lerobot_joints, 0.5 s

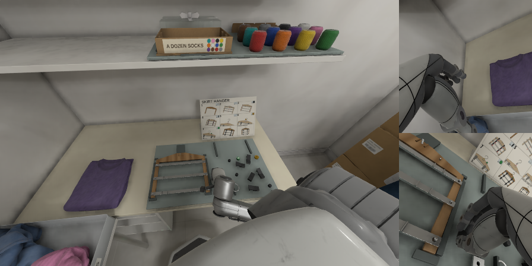R joints -14 33 -43 125 -23 -83 79, 367 -268 807, 0 -1 -100, 86 -50 0, 8, tips 17 38 133, 26 60 134, 6 63 135, -11 43 65. L joints 2 76 12 135 65 -82 42, 495 450 1171, 0 0 -100, -100 0 0, 104, tips 9 10 133, 25 -112 135, 6 -113 135, -11 -113 131. Torso joints 835. Base. Head -29 46. Camera 123 -37 1536, 61 -34 -72, -48 -88 0
{"right_j1.pos": -14.4, "right_j2.pos": 32.9, "right_j3.pos": -42.8, "right_j4.pos": 124.5, "right_j5.pos": -23.2, "right_j6.pos": -83.1, "right_j7.pos": 79.0, "right_grip.pos": 7, "right_thumb_x.pos": 16.5, "right_thumb_y.pos": 37.8, "right_thumb_z.pos": 133.4, "right_index_x.pos": 25.7, "right_index_y.pos": 60.1, "right_index_z.pos": 134.4, "right_middle_x.pos": 6.5, "right_middle_y.pos": 63.4, "right_middle_z.pos": 135.1, "right_ring_x.pos": -10.9, "right_ring_y.pos": 43.3, "right_ring_z.pos": 64.8, "left_j1.pos": 1.5, "left_j2.pos": 76.5, "left_j3.pos": 12.4, "left_j4.pos": 135.4, "left_j5.pos": 64.9, "left_j6.pos": -81.9, "left_j7.pos": 42.0, "left_grip.pos": 100, "left_thumb_x.pos": 8.8, "left_thumb_y.pos": 9.9, "left_thumb_z.pos": 133.1, "left_index_x.pos": 24.9, "left_index_y.pos": -112.5, "left_index_z.pos": 134.8, "left_middle_x.pos": 6.5, "left_middle_y.pos": -112.6, "left_middle_z.pos": 135.3, "left_ring_x.pos": -11.4, "left_ring_y.pos": -113.3, "left_ring_z.pos": 131.3, "t1.pos": 835.4, "forward.pos": 0.0, "left.pos": 0.0, "turn_left.pos": 0.0, "pan.pos": -28.6, "tilt.pos": 45.7}

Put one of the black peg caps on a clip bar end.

{"right_j1.pos": -1.8, "right_j2.pos": 34.5, "right_j3.pos": -38.9, "right_j4.pos": 120.3, "right_j5.pos": -10.7, "right_j6.pos": -84.0, "right_j7.pos": 73.2, "right_grip.pos": 0, "right_thumb_x.pos": 15.7, "right_thumb_y.pos": 46.6, "right_thumb_z.pos": 131.0, "right_index_x.pos": 25.3, "right_index_y.pos": 58.0, "right_index_z.pos": 134.8, "right_middle_x.pos": 6.5, "right_middle_y.pos": 57.0, "right_middle_z.pos": 132.2, "right_ring_x.pos": -11.0, "right_ring_y.pos": 45.9, "right_ring_z.pos": 60.5, "left_j1.pos": 1.5, "left_j2.pos": 76.4, "left_j3.pos": 12.4, "left_j4.pos": 135.4, "left_j5.pos": 64.9, "left_j6.pos": -81.9, "left_j7.pos": 42.0, "left_grip.pos": 100, "left_thumb_x.pos": 8.8, "left_thumb_y.pos": 9.9, "left_thumb_z.pos": 133.1, "left_index_x.pos": 24.9, "left_index_y.pos": -112.5, "left_index_z.pos": 134.8, "left_middle_x.pos": 6.5, "left_middle_y.pos": -112.6, "left_middle_z.pos": 135.3, "left_ring_x.pos": -11.4, "left_ring_y.pos": -113.3, "left_ring_z.pos": 131.3, "t1.pos": 835.7, "forward.pos": -0.2, "left.pos": 0.0, "turn_left.pos": 0.0, "pan.pos": -28.6, "tilt.pos": 45.7}
